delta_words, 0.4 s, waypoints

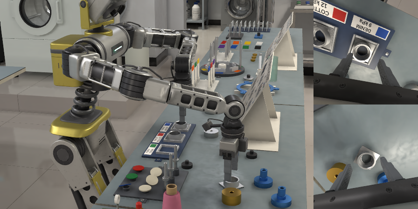R 210 696 1393, 0 100 1, 38 -1 92, 68. L 87 690 1879, 0 100 0, 12 0 99, 60. Base. Camera 1567, -1 32 95, 100 2 0

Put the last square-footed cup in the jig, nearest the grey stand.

R right 0 L right 96 up 13 away 133 ccw 1 B500500500
